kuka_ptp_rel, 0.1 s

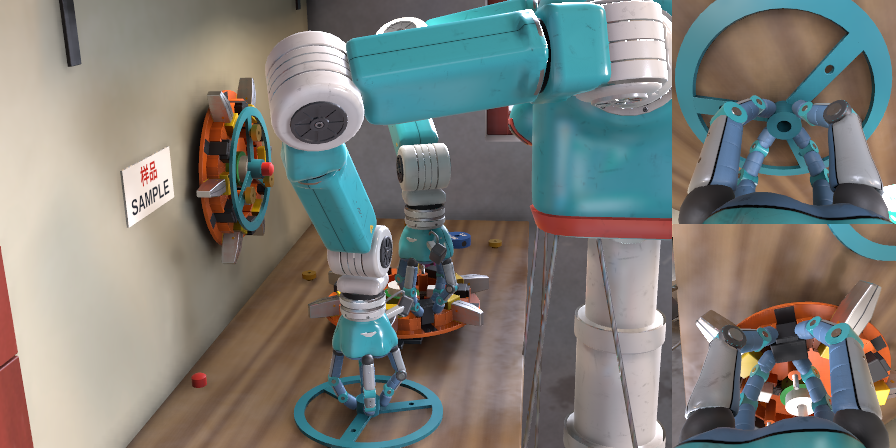R joints 83 16 -104 105 73 -61 136, 282 -4 80, -2 3 -100, 91 -42 -3, 25, tips 0 -17 122, 23 0 123, 0 22 122, -19 0 122. L joints 83 37 -126 109 -114 39 -65, 335 197 20, -1 -1 -100, -96 -29 1, 26, tips 0 20 123, 19 0 123, 0 -20 123, -20 0 123. Torso joints 573. Base. Camera 98 1233 592, 24 -93 -29, -97 -24 -5

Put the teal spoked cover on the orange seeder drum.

R: PTP_REL {A1 -0.11, A2 -0.08, A3 -0.06, A4 -0.16, A5 -0.07, A6 0.05, A7 -0.05}
R: GRIP(24.4)
R: SET_thumb({thumb_x 0.0, thumb_y -2.9, thumb_z 1.0})
R: SET_index({index_x 6.3, index_y 0.0, index_z 2.1})
R: SET_middle({middle_x -2.0, middle_y 5.1, middle_z 1.1})
R: SET_ring({ring_x -2.3, ring_y 0.0, ring_z 0.7})
L: GRIP(11.2)
